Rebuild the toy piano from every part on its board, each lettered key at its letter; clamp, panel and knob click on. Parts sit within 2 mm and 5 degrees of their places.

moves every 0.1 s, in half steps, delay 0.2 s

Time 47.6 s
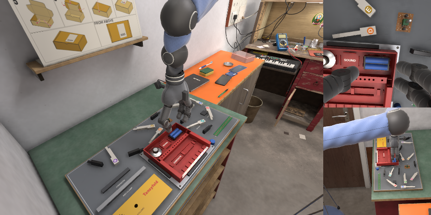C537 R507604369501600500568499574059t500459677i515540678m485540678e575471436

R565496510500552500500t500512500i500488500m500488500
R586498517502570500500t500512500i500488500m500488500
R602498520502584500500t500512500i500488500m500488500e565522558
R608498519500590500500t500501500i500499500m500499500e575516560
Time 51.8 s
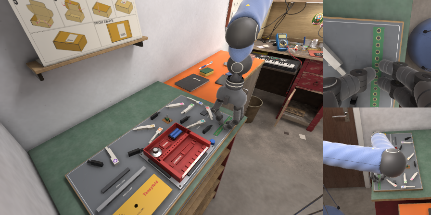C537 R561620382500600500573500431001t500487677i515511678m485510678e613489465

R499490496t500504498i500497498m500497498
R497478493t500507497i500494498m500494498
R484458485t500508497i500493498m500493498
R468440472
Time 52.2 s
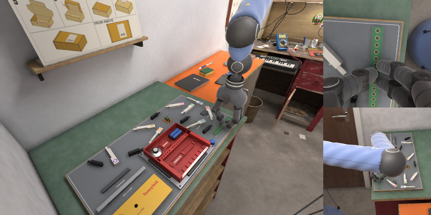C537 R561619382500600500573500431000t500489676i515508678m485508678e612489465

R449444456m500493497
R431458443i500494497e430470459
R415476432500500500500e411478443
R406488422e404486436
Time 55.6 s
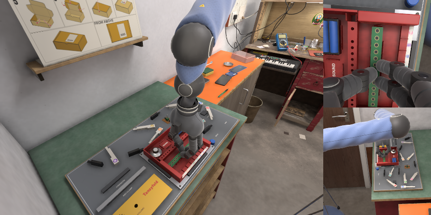C537 R512615344499600501573501432000t500489677i515507678m485507678e564485428

R500498498
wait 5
Ri500495497m500495497
Rt500503498i500499499m500499499
Rt500498499i500504499m500504499
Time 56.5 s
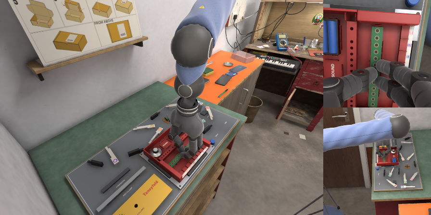C537 R512616344499600501573501432000t500489677i515507678m485507678e564486428

Rt500496500i500506500m500506500
Rt500495500m500506500
Rt500496501
R502496498
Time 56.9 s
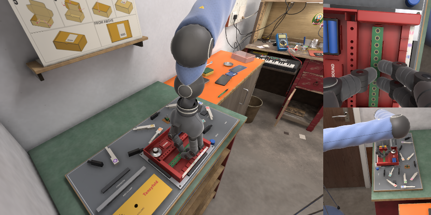C537 R512616344499600501573501432000t500488676i515511677m485510677e564486428

R502490498
R501482496
R501472496
R501462496
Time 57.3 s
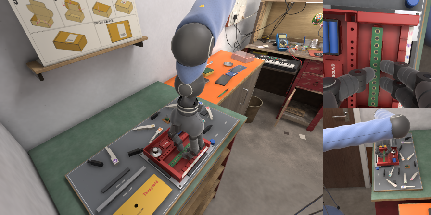C537 R512615345498600501573502432006t500485677i515513678m485514678e564485428

R502456498
R502460498
R502472498
R500482498
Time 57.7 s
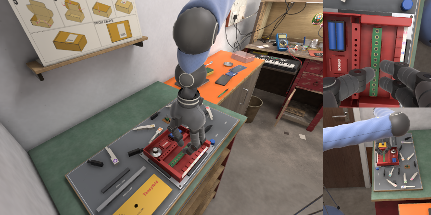C537 R513607344498600501573502432006t500485677i515513678m485514678e565481429

hold
hold
hold
Rt500498501i500503501m500502501
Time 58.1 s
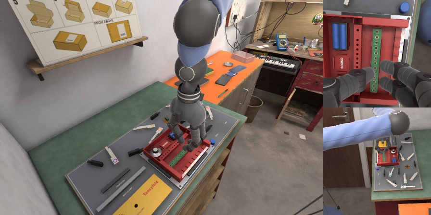C537 R513605344499600501573501432006t500485677i515513678m485514678e566479429

Rt500481506i500520506m500519506
Rt500453507i500545507m500541506
Rt500439501i500561502m500559502
Rt500448495i500551495m500557495
Rt500470493i500534492m500537493
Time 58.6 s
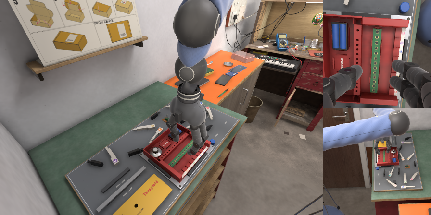C537 R513605344499600501573501432069t500452684i515545685m485543685e566479429

Rt500483495
Rt500492497
Ri500503499
R500498498t500508500i500493500m500493500
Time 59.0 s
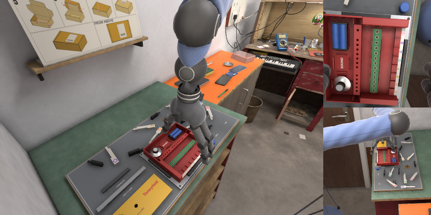C537 R513605344499600501573501432152t500408677i515589678m485589679e566479429

R498498500500502500500t500513500i500488500m500489500
R495498503t500511500i500489500m500489500
R493496507500504500500t500509499i500489499m500490499
R488496510500506500500t500507499i500489499m500490499
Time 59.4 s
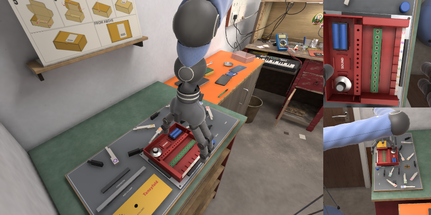C537 R512605345499600500573501431140t500418677i515580679m485580679e566479429

R484498511500508500500t500506500i500489500m500490500
R481498513500508500500t500506500i500487500m500488500
R481498515502510500500t500507500i500487500m500488500e502498502
R481496517502510500500t500508500i500488500m500489500
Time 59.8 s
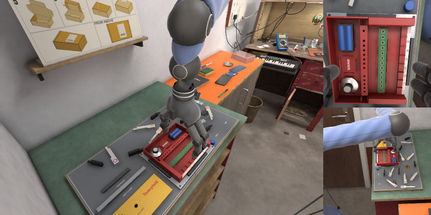C537 R509605347499600500569501428118t500427677i515566678m485568678e567480430

R481496515500510500500t500509500i500488500m500488500
R481498517500510500500t500509500i500488496m500488500
R481498517500510500500t500509500i500488491m500488495
R479498517500510500500t500510500i500487483m500488488
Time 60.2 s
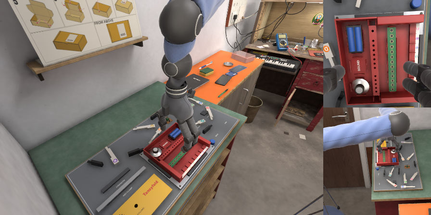C537 R505605351499600500564501423092t500437677i515550678m485553678e567480430

R479498517500510500500t500510500i500488487m500487483
R481498515502510500500t500510497i500489493m500489488
R481496515502510500500t500512490i500490498m500490494
R481496515500508500500t500512485i500488499m500491498
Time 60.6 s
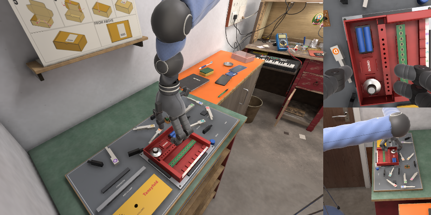C537 R500605355500600500558500419062t500449677i515533661m485535663e567481431

R481498517500510502500t500512486i500494499m500488499
R481498517500510502500t500509492i500494500m500494500
R481498515502510500500t500507497m500495500e496502497
R479496515502510500500t500506499i500497500m500497500e495502495
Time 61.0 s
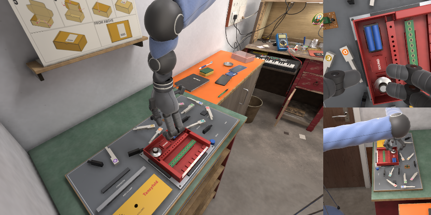C537 R496605359499600500552501415034t500465660i515522660m485523660e568481431

R479496515500510500500t500505500e498500498
R481498517500510500500t500507500e500504500
R481498517500508500500t500506500
R481498517500508500500t500506500
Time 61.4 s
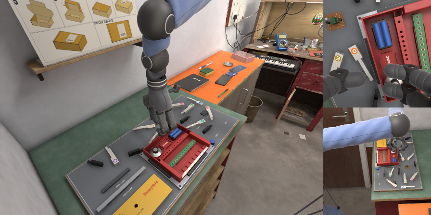C537 R491605363500600500546500411023t500473659i515519660m485519660e567481430

R481496517500510500500t500502499i500498499m500498499
R481496517502510500500t500502500i500500499m500499500
R479498515502510500500t500501500i500501500m500501500
R479498515500510502500i500501500m500501500
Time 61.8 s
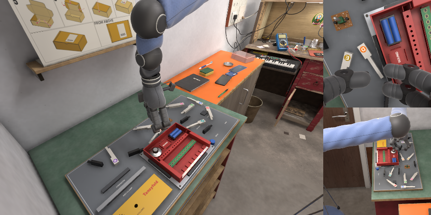C537 R487605367500600500540500408016t500479658i515518660m485518660e567482430

R481498517500510502500
R481496517500510500500
R481496515500510500500
R479496515502510500500
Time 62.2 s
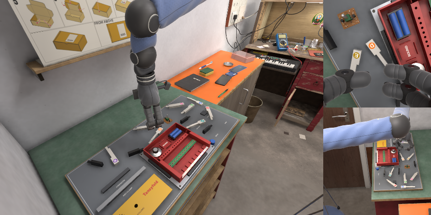C537 R482605371500600500533500406016t500480659i515519660m485519660e566483430

R481498517502510500500
R479496515500510500500
R479496517500510502500
R479502517502508502500
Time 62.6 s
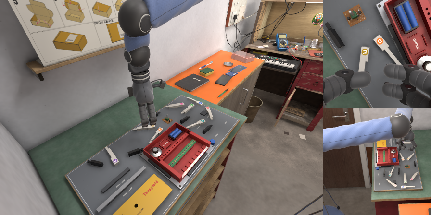C537 R478605375500600500526500403016t500480659i515519660m485519660e565484429

R481516515502508500500
R484532511500508500500e488522490
R486548510500508500500
R490548508
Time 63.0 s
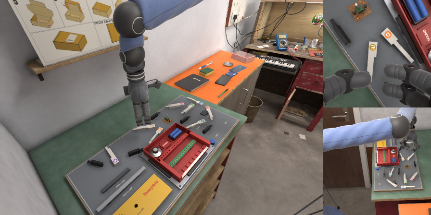C537 R473607379500600500519500402016t500480659i515519660m485519660e564486428

R495536505500504502500
R498516502
R500506500
R500500498502500500500
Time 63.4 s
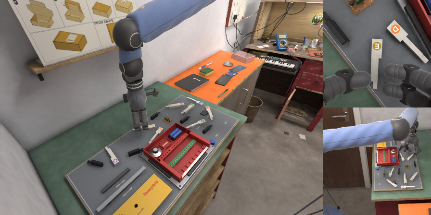C537 R471617381500600500516500401016t500480659i515519660m485519660e562491426

R502500498
hold
hold
hold
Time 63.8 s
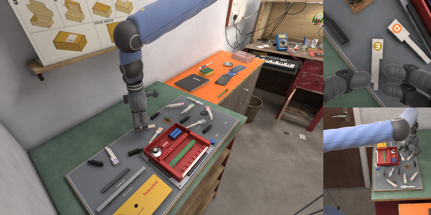C537 R471617381500600500515500401016t500480659i515519660m485519660e562492426

hold
R500500498500498500500
R500506500
R500512502500498500500
R500514502500498500500
R502514500
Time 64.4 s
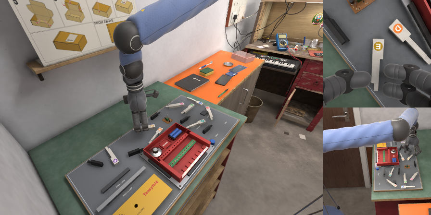C537 R471618381500600500516500401016t500480659i515519660m485519660e562493426

R502514498
R503510496
R501504496
hold
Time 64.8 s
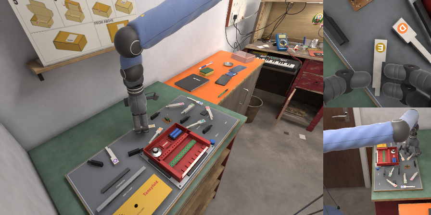C537 R471622382500600500517500401016t500480659i515519660m485519660e561495426

hold
hold
Rt500505500i500496501m500495501
hold
Rt500505500i500495500m500495500
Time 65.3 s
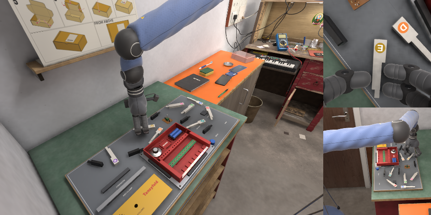C537 R471623382500600500517500401016t500480659i515519660m485519660e561495426

Rt500504500i500494500m500494500
Ri500495500m500494500
Rt500500499i500499499m500499499
Rt500502497i500499498m500498498
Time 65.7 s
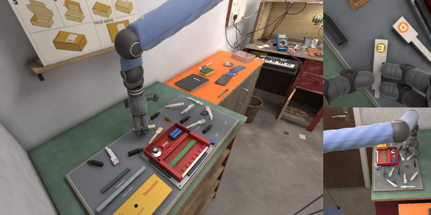C537 R471623382500600500517500401006t500485660i515513661m485513661e561495426

Rt500503497i500499498
R502492498t500504498i500497499m500497499
R503480496m500497499
R508462487500506500500
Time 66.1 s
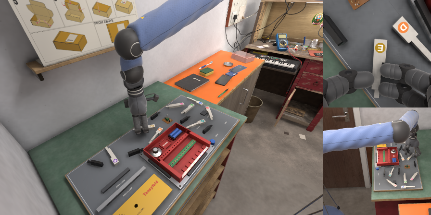C537 R471623382500600500517500402006t500484659i515513660m485513660e561495426

R521442475500516500500e507470505
R538440458500528500500e511466508
R554450438500540500500e508462503
R571472419500552500500e506478503
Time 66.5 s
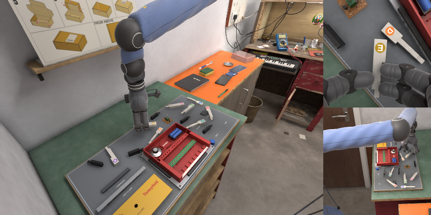C537 R474614379500600500509500400006t500484659i515513660m485513661e563491427

R580484407500560500500e502502502
R587498400500564498500e496524499
R585502401500564500500e491530494
R575508410500558500500e488516490
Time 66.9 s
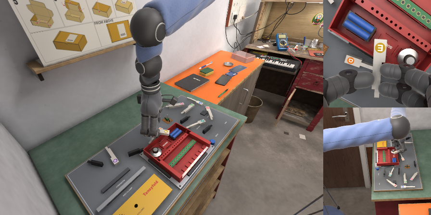C537 R488609361498600500471500404006t500484659i515513661m485513661e565486429

R562518426498546500500e482498476
R546526447498534498500e483500479
R526520470498520498500
R511510486
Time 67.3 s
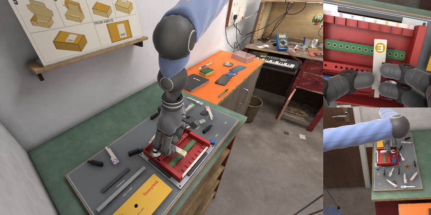C537 R503612344498600501437499422006t500484659i515513661m485513661e562488426

R505506493500502500500
R505502495500502500500
R503500496
hold
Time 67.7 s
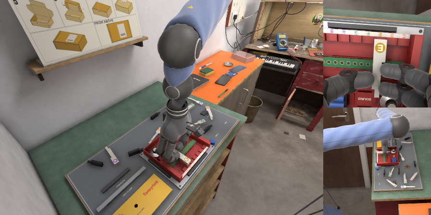C537 R505615341499600501432500427006t500484659i515513661m485513661e561489424

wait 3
R503498496
R505502497
R504504499
R502504498
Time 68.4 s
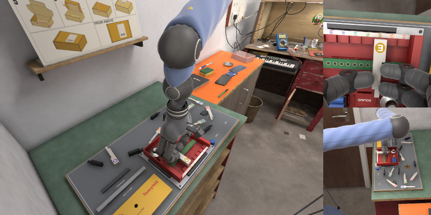C537 R505615341499600500432499427006t500484659i515513661m485513661e561490424

R500504498
R500506498
R502508498
R503506496
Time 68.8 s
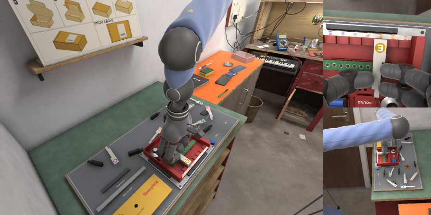C537 R505617341499600500432499427006t500484659i515513661m485513661e561491424

hold
hold
R500500498t500503499i500498499
Rt500501500i500499500m500499500
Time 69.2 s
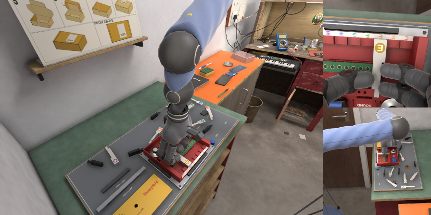C537 R505618341499600500432499427006t500484659i515513660m485513661e560492424

Rt500499500i500501500m500501500
Rt500498500i500502500m500502500
Rt500496500i500504500m500504500
Rt500495500i500505500m500505500
Rt500497500i500504500m500505500
Rm500503500
R502496498
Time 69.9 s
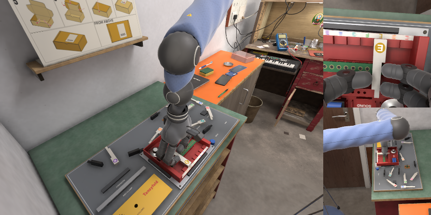C537 R505619341499600500432500427013t500480659i515516660m485516661e560492424

R502490498500498500500
R504482503500496500500
R507474519500486500500
R513472539500474500500
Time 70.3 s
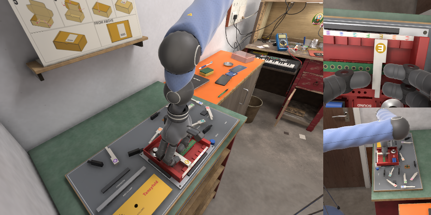C537 R506618341499600500432499427017t500479659i515518660m485519660e561492425

R521478565500458500500e543474544
R527490588500444500500e557474557
R528494605500434500500e569478567
R533496612500426498500e575486570
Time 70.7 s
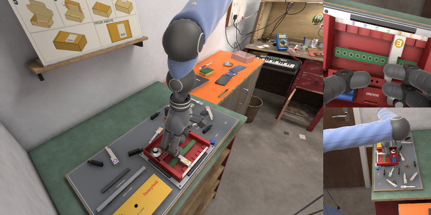C537 R508613350499600500447499415017t500479659i515519660m485519661e567487431

R535496614500424498500e577484567
R535498614500424498500e575484558
R533498613500424498500e576484554
R533498613500424500500e580486553
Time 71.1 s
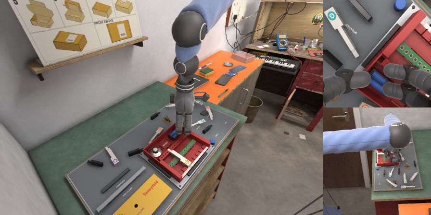C537 R515613373499600499496499400017t500479659i515519660m485519661e582482445

R532502607502428500500
R528512592502438500500
R520518569502454500500e543528530
R513516541502472500500e532532524
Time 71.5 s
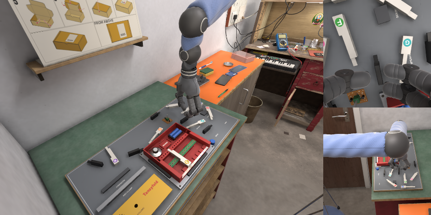C537 R522614397500600499549499413017t500479659i515519660m485519661e599479456

R507510519502486500500e516526513
R505502507502492500500e505518505
R504498503e504506503
R502498500e500504500
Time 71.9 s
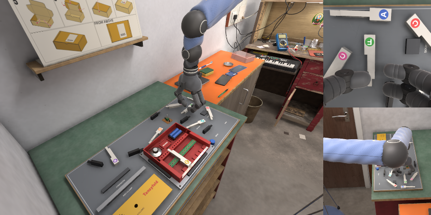C537 R525617408500600500568500427017t500479659i515519660m485519661e606483461

hold
hold
hold
hold
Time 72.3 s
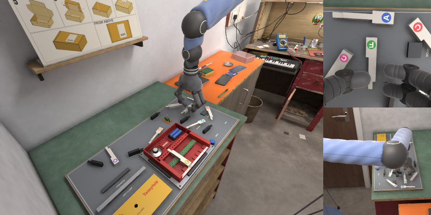C537 R525618409500600500569500428017t500479659i515519660m485519661e607484461

R500500502500498500500
R497506506
R497510508500498500500
R497514506500498500500
R498514502
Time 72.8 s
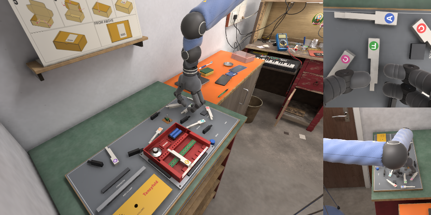C537 R525619410500600500570500429017t500479659i515519660m485519661e607484461

R500512498
R500508498
R500504498
hold
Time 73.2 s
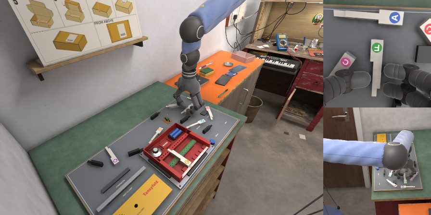C537 R524622411500600500571500429017t500479659i515519660m485519661e606486461

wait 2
Rt500507500i500495500m500494500
hold
Rt500506499i500495499m500494499
Rt500504499i500494499m500494499
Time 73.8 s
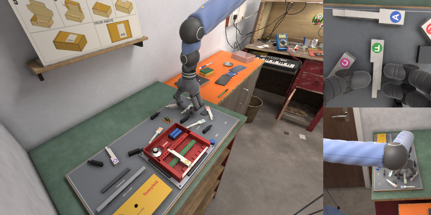C537 R524623411500600500571500429014t500481659i515518660m485518661e606487461

Rt500499499i500499499m500499499
Rt500501498i500498499m500498499
Rt500502497m500498498
hold
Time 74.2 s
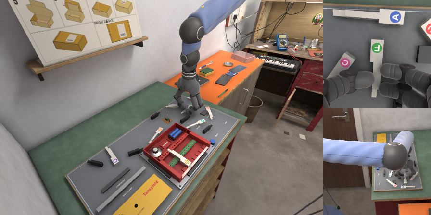C537 R524623411500600500571500429006t500484659i515513660m485513660e606487461

R501492496t500503498i500498499
R501480492500504500500
R498464479500512500500t500503499
R491448458500526500500
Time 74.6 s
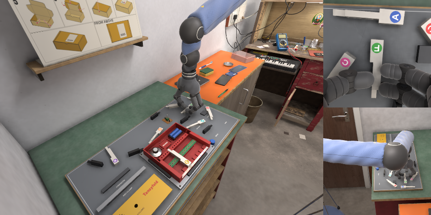C537 R524622411500600500571500429006t500484658i515513660m485513660e606486461

R486446432498542498500e465482478
R480458407498560498500e450490471
R475476390498572498500e436506462
R476490382496576497500e436518462
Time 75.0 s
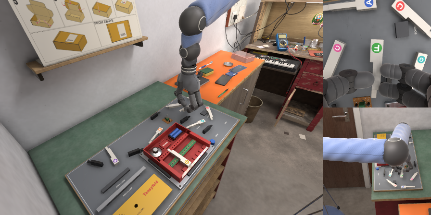C537 R521613400500600499552499414006t500484659i515513660m485513660e603483459

R477496380496578499500e436524460
R476498382496578499500e435526456
R475496380496578501500e432526449
R474498382498578502500e434530450
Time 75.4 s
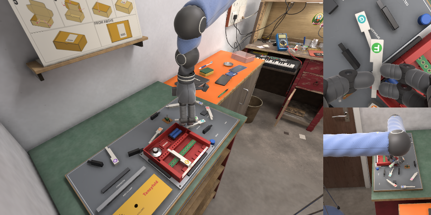C537 R516611376500600497498497400006t500484659i515513660m485513660e589485451

R478498386498574502500e438528448
R482506405498562502500e448528452
R486510428497546504500e464526465
R493510458498528502500
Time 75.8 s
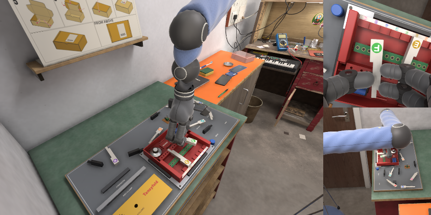C537 R510611352497600496446495416006t500484659i515513660m485513660e574490439

R497506481498512502500
R499502494498504502500
R501502496
hold
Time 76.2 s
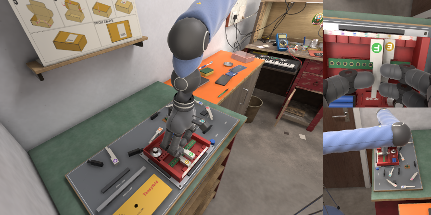C537 R508613344495600495432493427006t500484659i515513660m485513660e568493433

hold
hold
hold
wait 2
R502502498498502502500
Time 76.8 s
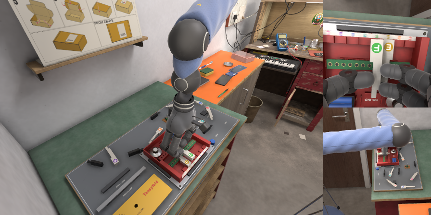C537 R508614344495600495432493427006t500484659i515513660m485513660e568494433

R502506498
R502508498
R501508496
R501508496
